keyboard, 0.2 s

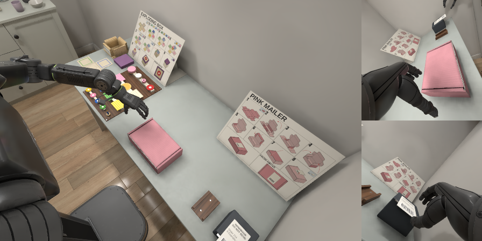R 162 741 -39, 52 70 48, 52 -71 47, 40, tips 13 12 104, 17 66 105, 3 63 105, -11 64 102, -23 65 92. L -171 706 512, 7 100 -2, -96 7 27, 81, tips 12 8 104, 18 -87 105, 4 -87 105, -11 -88 102, -23 -86 87. Base. Camera 858, 4 82 57, 100 -5 0

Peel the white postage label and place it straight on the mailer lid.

R> d3 f12 w4 i5 l6 x6 thumb 0 2 0 index 0 -1 0 middle 0 -2 0 ring 0 -2 0 little 0 -3 1 L> x1
